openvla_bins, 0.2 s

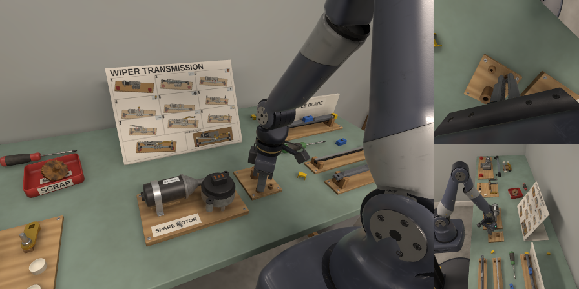R 123 113 671, -4 83 56, -30 52 -80, 9. Base. Camera 1359, 4 -83 -56

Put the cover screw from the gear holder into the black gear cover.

128 128 128 128 128 128 1 128 128 128
